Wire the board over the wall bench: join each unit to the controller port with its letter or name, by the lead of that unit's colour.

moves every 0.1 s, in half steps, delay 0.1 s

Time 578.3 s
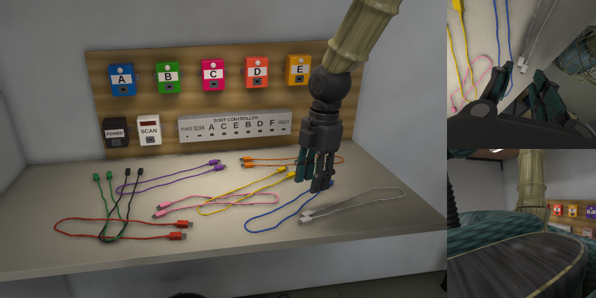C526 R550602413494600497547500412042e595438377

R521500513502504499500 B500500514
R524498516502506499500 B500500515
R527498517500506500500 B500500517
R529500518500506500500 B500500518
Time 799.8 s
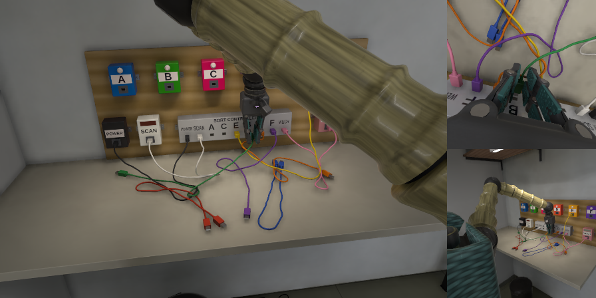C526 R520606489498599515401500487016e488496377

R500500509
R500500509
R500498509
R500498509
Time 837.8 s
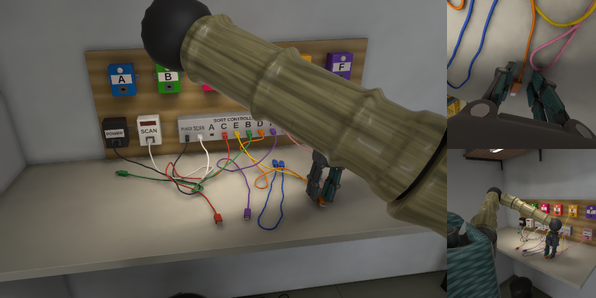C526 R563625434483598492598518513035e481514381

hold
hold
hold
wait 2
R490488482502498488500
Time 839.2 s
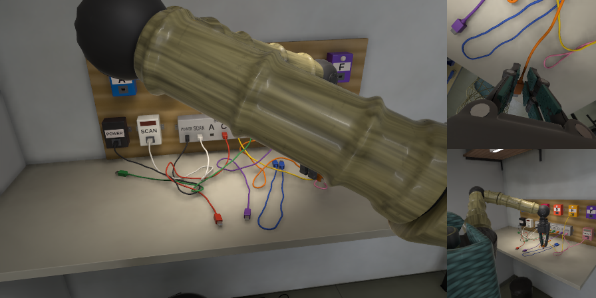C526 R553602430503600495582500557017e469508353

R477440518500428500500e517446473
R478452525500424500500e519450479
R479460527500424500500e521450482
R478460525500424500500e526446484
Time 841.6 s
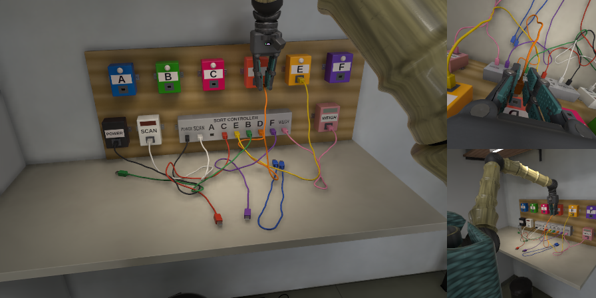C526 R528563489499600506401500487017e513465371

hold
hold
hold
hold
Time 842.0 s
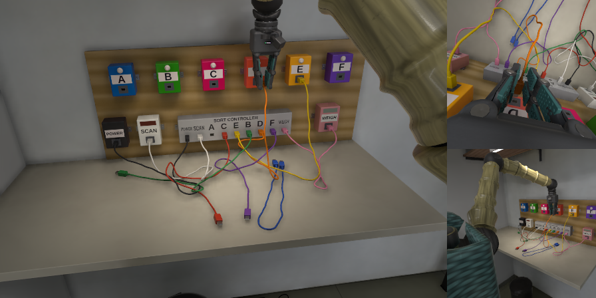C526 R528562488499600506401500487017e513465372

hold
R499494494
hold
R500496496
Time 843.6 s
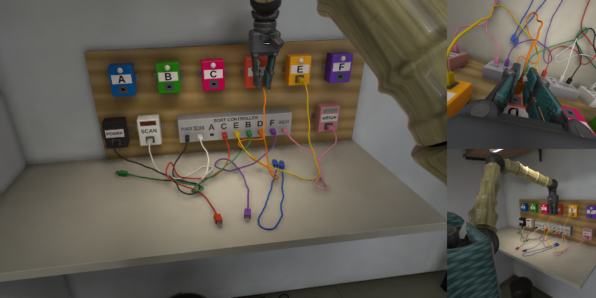C526 R527562490499600506401500487017e513466374

R500500509
R500500509
R500498509
R500498509
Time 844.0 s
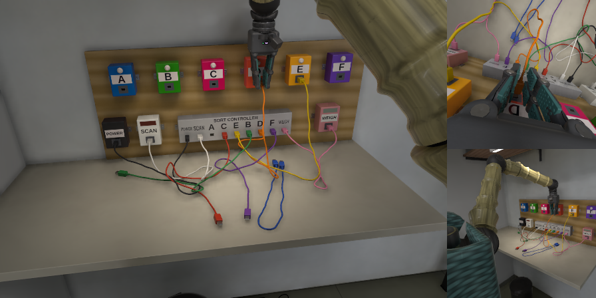C526 R526563493499600506401500487017e514467375

R499498513503500501500
R499498518
R501500502502500499500
hold
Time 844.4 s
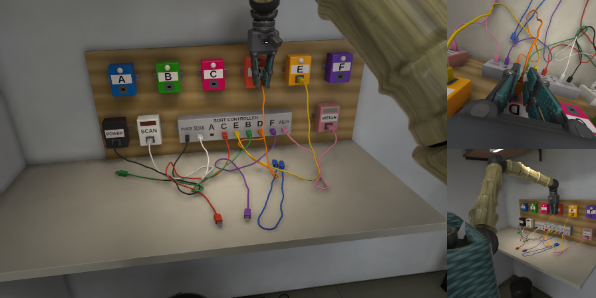C526 R526562493499600504401500487017e514468377

hold
R498496501503500501500
hold
hold
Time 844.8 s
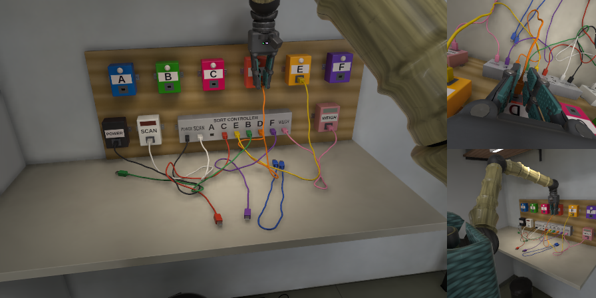C526 R527563493499600505401500487016e514467376

R500496500
R499496498503500501500
hold
hold
hold
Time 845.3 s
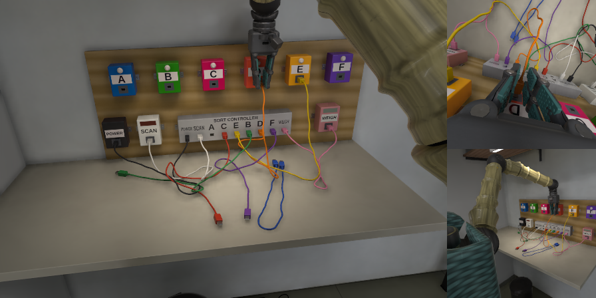C526 R526562493499600506401500487016e514467375

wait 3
R502500499
hold
hold
R500498500
hold
hold
R502498499
hold
R502498499
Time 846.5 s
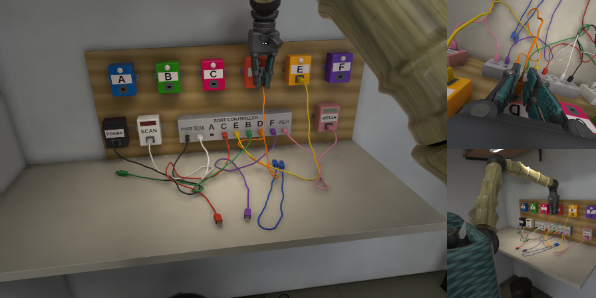C526 R527563493499600506401500487016e514467375

hold
R502498499
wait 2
R498498501
R495498504
hold
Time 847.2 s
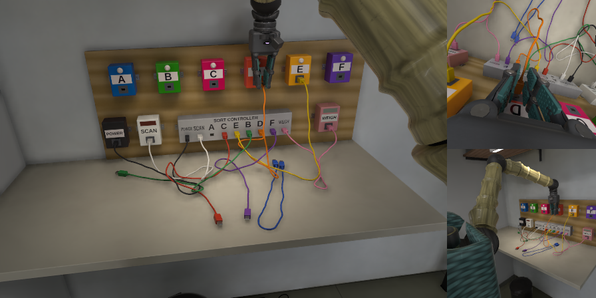C526 R527563493499600506401500488016e514467376

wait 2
R498498505
R498496505
R498494505
R498494505
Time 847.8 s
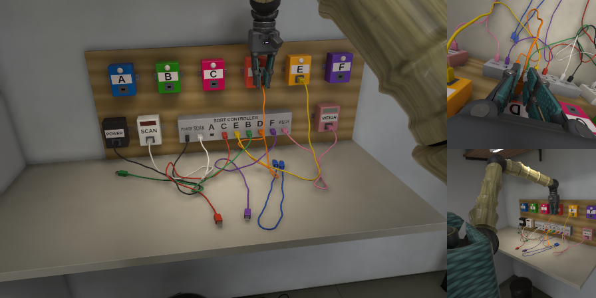C526 R527562493499600505401500488016e514467376

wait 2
R498498505
R498500505
R498502505
R498504505502500499500
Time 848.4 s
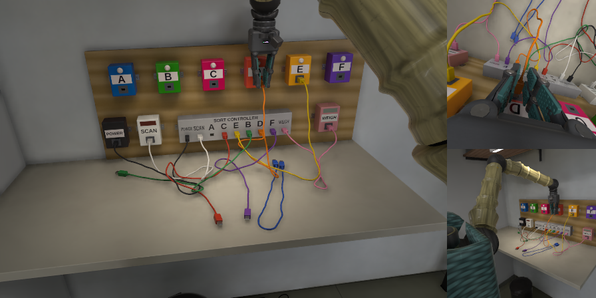C526 R527562493499600505401500488016e514467376

R498506505
R498506505
hold
hold
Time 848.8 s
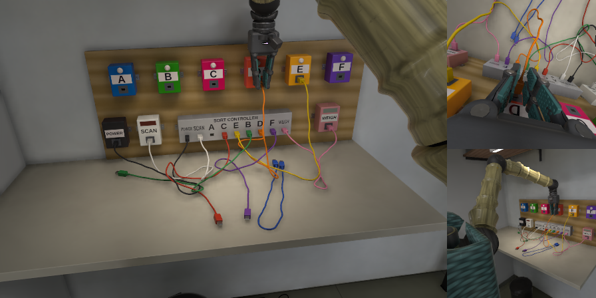C526 R527563493499600506401500488016e514467376

R501500506
R502498506
R502496506
R502496506
R502496506
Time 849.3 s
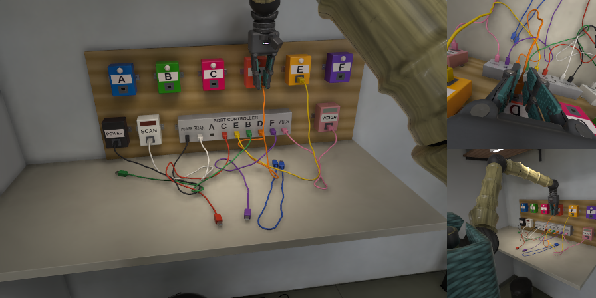C526 R527563493499600505401500488016e514467376

hold
hold
hold
R496498506
R493498505
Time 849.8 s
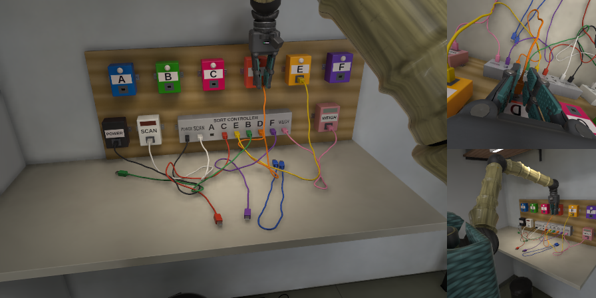C526 R527563493499600505401500488016e515467376

R492498506
R492498506
R493498505
hold
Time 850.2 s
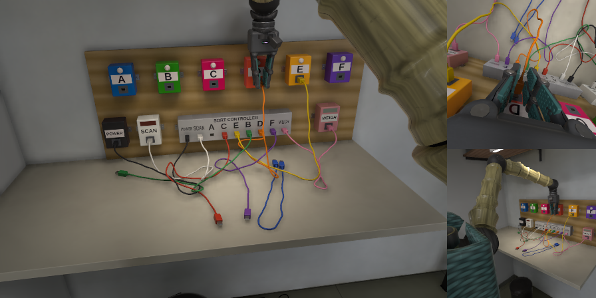C526 R526562493500600505401500488016e514467376

hold
hold
R498496505
hold
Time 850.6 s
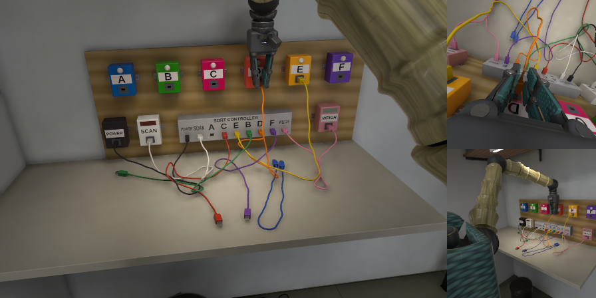C526 R526562493499600506401500488016e514467376

R499494503
hold
hold
R500496504
R500498509
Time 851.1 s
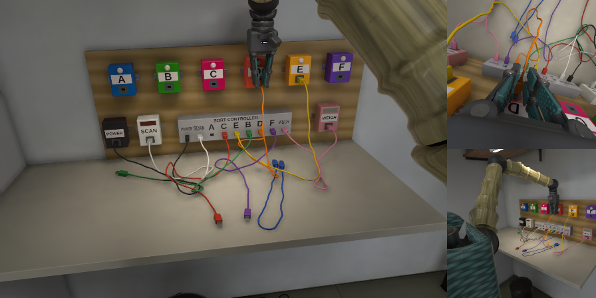C526 R526562493499600505401500488016e514467376

R498500512
R498500516
R498500520
R498500525
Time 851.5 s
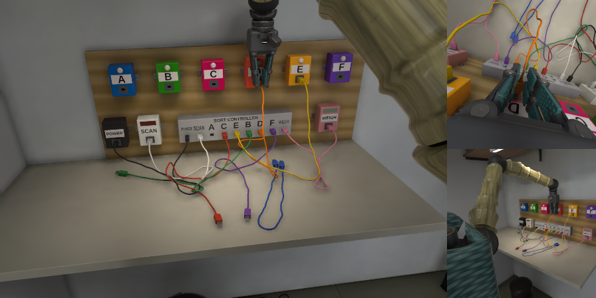C526 R526562493499600504401500488016e515468378

R497502529
R500504504500500500500
hold
hold
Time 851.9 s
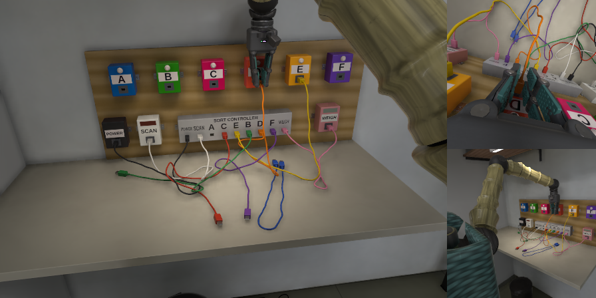C526 R526562495499600504401500488016e515468378

hold
hold
hold
R500504496
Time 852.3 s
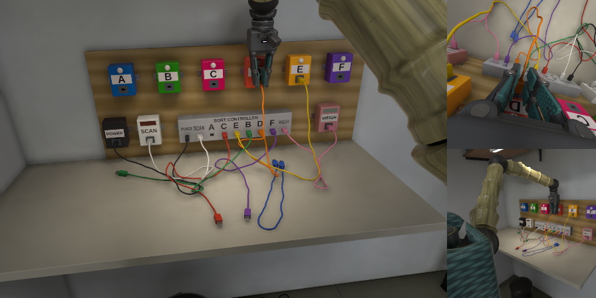C526 R526562494499600504401500488016e515468378

R502504495
hold
hold
hold
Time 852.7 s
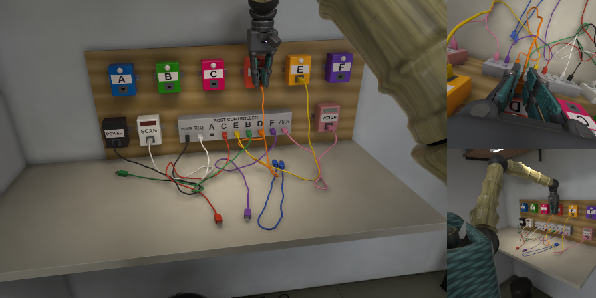C526 R526562494499600504401500488016e515467377

R500502500500500500500
R498502505502498499500
R498502512
R497502514502500499500
R499502518
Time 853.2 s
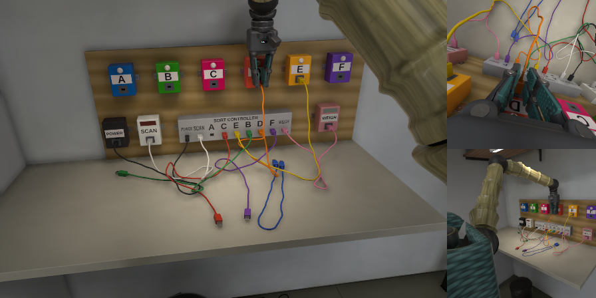C526 R526562495500600505401500487016e515468378

R498502520504500500500
R496502526
R497502523
hold
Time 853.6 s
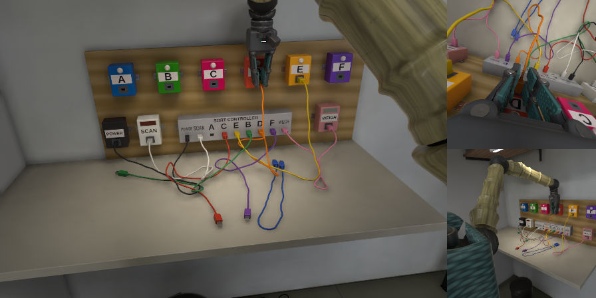C526 R526562496500600504401500487016e515469380

R496502521
R497502508504500500500
R500502496503500501500
R499502494
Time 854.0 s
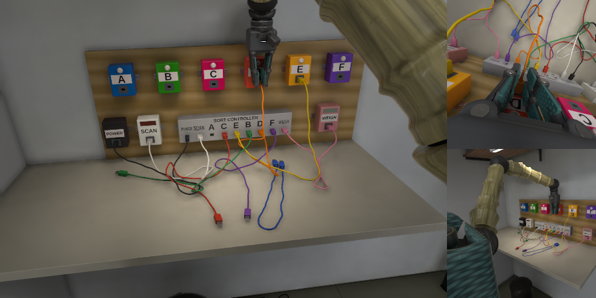C526 R526562496500600505401500487016e515469379

hold
R501500493497500499500
Re493508503
hold
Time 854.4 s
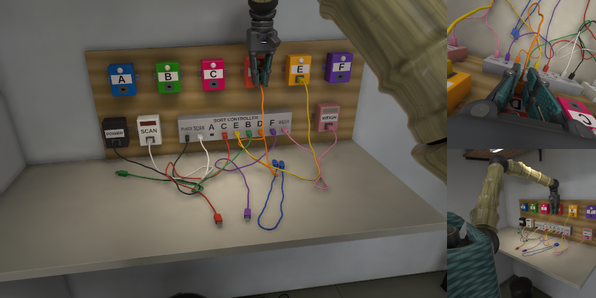C526 R526562496499600506401500487016e516467378

hold
R500496496500500500500
hold
hold
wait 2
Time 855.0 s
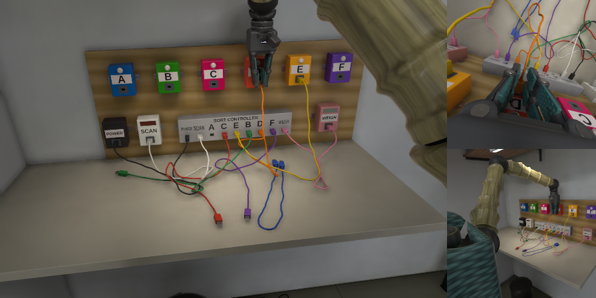C526 R526562496499600506401500487016e515468377

hold
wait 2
R500498496500500500526
hold
hold
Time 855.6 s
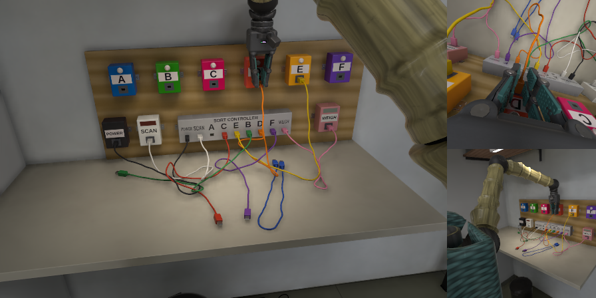C526 R526562496499600506401500487021e515468377

hold
hold
R502488495
R503472486497504499500
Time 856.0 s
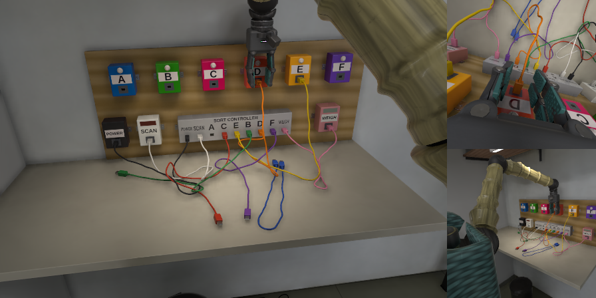C526 R526562495499600506401500487042e515467377

R502460460497522499500
R502460429500546500500
R501472406502564499500e434502422
R500482400501574497500e423520427
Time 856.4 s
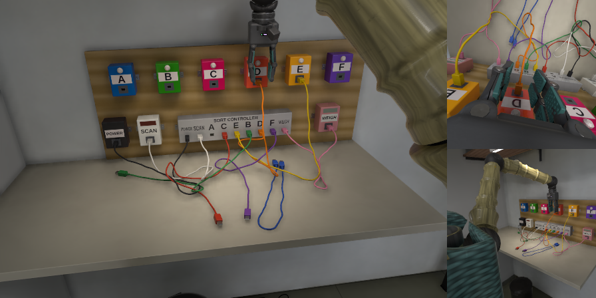C526 R526555486501600505401500511042e507464363

R499490398499578498500e425530437
R501494402499578498500e430536443
R502498408499578498500e432542449
R503504416497580499500e435546450
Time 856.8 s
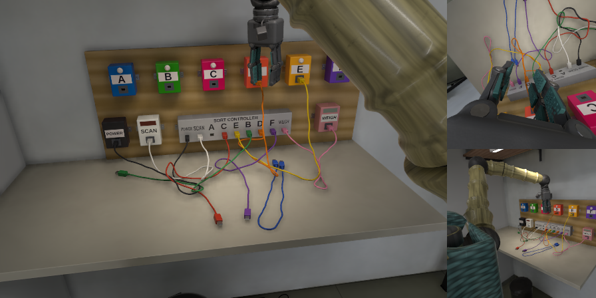C526 R527553467504600505418500558042e495468349

R501514428497580499500e438548448
R501516426497578499500e440552447
R496514421497578499500e442556451
R491520423499578498500e445562458
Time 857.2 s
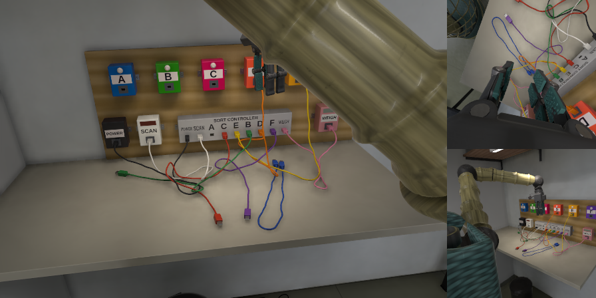C526 R527555448506600501471501596042e478481334

R486534436499578498500e449568468
R481548451497578499500e450574476
R479560461497578499500e453578483
R474568465499578498500e455582487
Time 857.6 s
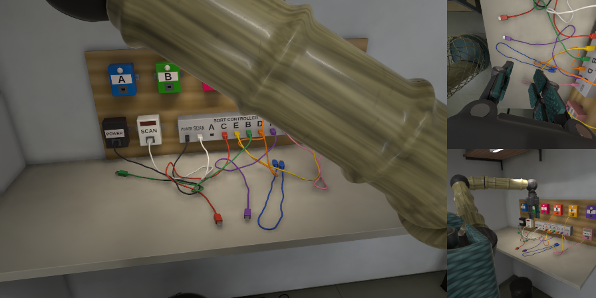C526 R524561436506600498522501597042e470492328

R471572469500578500500e458584490
R469576474500578500500e463584490
R468580477499576498500e468580487
R467580475499576498500e473574483
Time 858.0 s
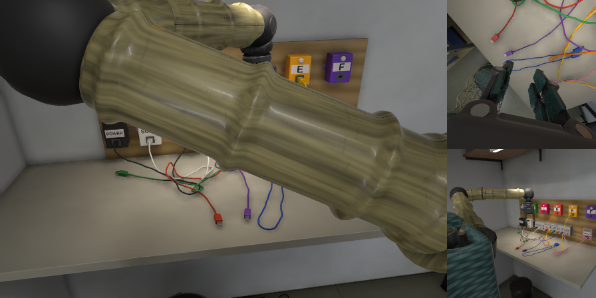C526 R518577429505600495573500569042e461511325

R469574474500576500500e477570482
R472572475500574500500e479568481
R476562480502562499500e486554482
R483546486500546500500e489538485
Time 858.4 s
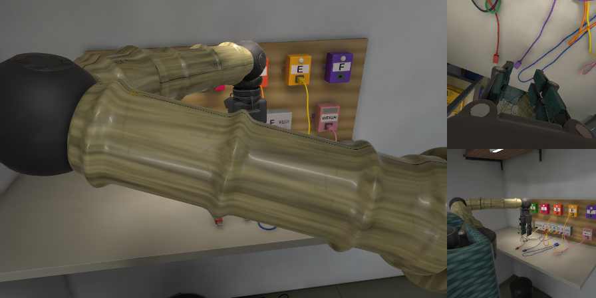C526 R511594424502600492598500519042e455527321

R492524491501526502500e497516493
R498508494501510502500e498506496
R499500498500502500500e499500498
R500498500
